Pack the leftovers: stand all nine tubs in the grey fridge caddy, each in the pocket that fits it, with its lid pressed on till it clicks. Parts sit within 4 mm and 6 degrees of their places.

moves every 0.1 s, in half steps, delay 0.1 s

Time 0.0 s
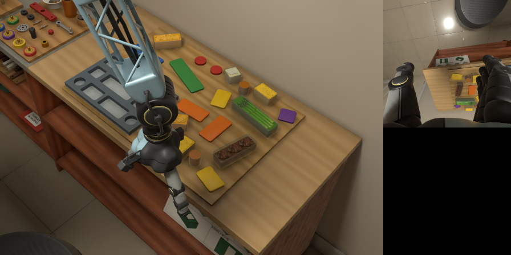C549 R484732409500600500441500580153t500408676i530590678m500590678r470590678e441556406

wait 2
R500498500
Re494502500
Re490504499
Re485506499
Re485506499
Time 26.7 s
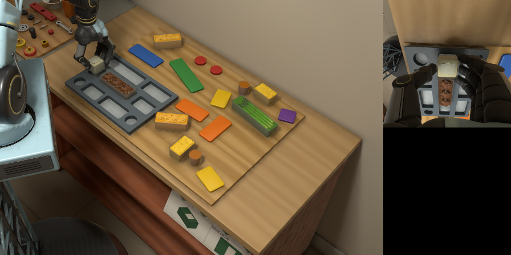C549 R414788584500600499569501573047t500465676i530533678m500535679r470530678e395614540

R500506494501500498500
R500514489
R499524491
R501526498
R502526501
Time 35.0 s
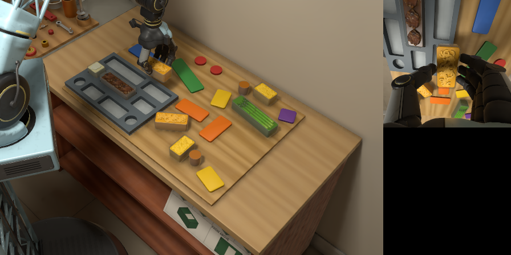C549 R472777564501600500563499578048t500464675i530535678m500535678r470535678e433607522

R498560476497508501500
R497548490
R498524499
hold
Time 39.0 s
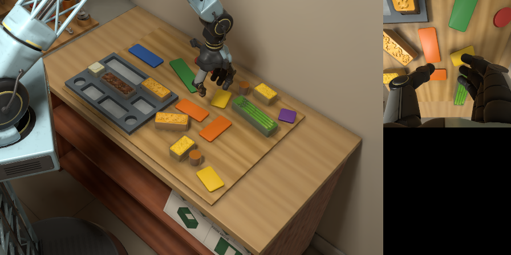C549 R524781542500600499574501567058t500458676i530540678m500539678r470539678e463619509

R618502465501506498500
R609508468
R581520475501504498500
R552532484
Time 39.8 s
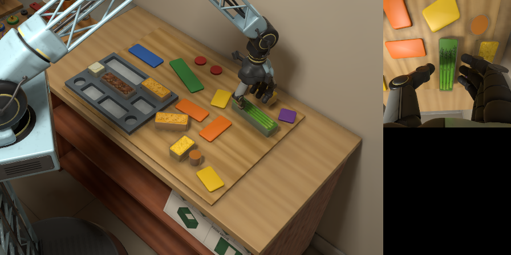C549 R555786533500600499577501563058t500458676i530540678m500539678r470540678e480634502

hold
R517518481t500498500i500502500m500502500r500502500
R532534463t500494500i500505500m500506500r500506500
R529546466t500495500m500505500r500505500
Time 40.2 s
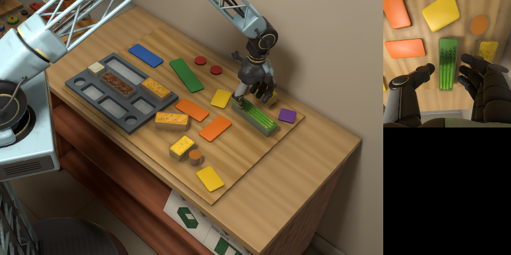C549 R557788531500600499577500563060t500458676i530541678m500540678r470540678e483637501

R512540485
R497532501
R499522502
R501514498
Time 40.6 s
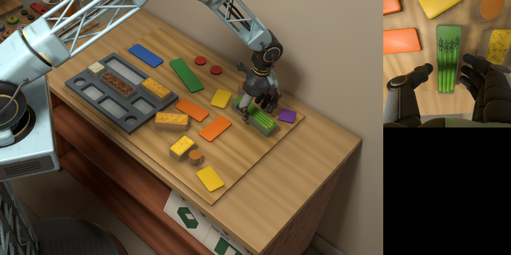C549 R560795528500600499577500563068t500454676i530544678m500544678r470544678e485642500

hold
hold
hold
hold
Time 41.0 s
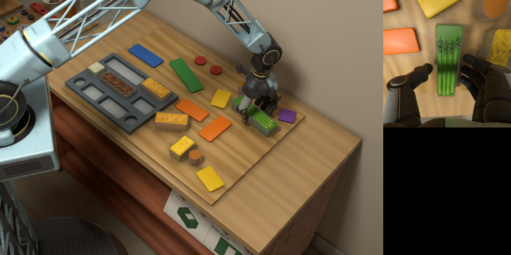C549 R560796528500600499577500563068t500454676i530544678m500544678r470544678e486643500

Rt500503500i500497500m500496500r500497500
Rt500507500i500493500m500493500r500493500
Rt500510500i500490500m500490500r500490500
Rt500512500i500489500m500489500r500489500
Rt500502500i500499500m500499500r500499500
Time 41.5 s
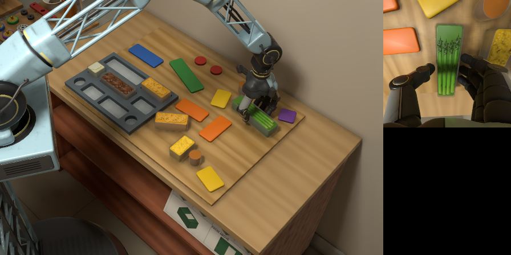C549 R560796528500600499577500563051t500462676i530536678m500536678r470536678e486643500

R500500500t500503499i500499500m500499499r500499500
Rt500506498i500499499m500498499r500498499
Rt500508498i500497499m500496499r500496499
Rt500509498i500495499m500494499r500495499
R500496500
R500480500
R500450500t500509498
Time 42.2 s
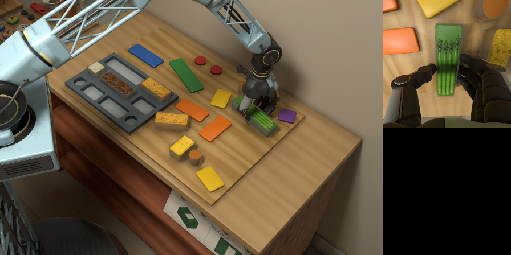C549 R560796528500600499577500563048t500463675i530535677m500535678r470535678e485642500

R495420502e473446497
R485402507e463432497
R461412520e454430505
R432438536500498500500e448436516
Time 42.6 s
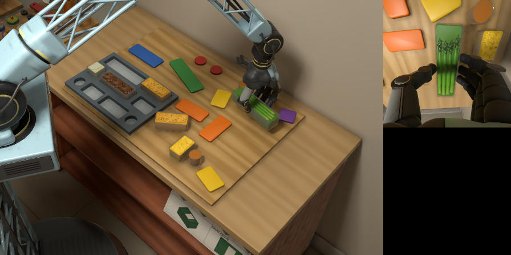C549 R558781529500600500577500563048t500464675i530535677m500535678r470535678e478629500

R403470546499496502500e443446529
R385488557
R379496561499496502500
R377498560
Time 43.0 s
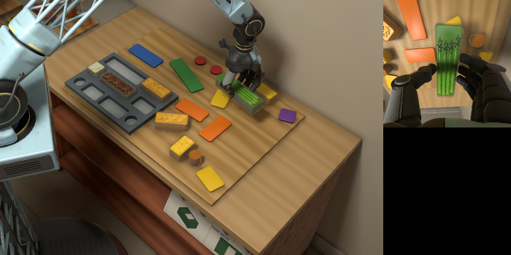C549 R538775539500600500576500565048t500464675i530535677m500535678r470535678e466619506

R377498560500496500500
R376498562500496500500
R374498562499494502500
R377498560
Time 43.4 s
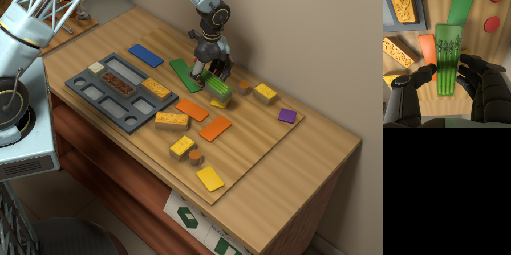C549 R513775551501600500574499567048t500464675i530535677m500535678r470535678e453613514

R377498560499496502500
R377496560500496500500
R374498562499494502500
R377498560499494502500
